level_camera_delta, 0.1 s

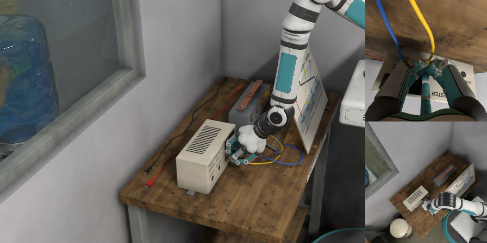R 122 1012 1455, -56 78 26, -77 -38 -52, 2, tips 0 -12 145, 15 2 146, 4 5 142, -6 7 143, -6 -4 143. Base. Camera 1069, -2 51 86, 100 5 0

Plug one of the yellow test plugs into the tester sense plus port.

R500499500500500500498t500500497i495499494m501502499r500501498l497501499 B500500500
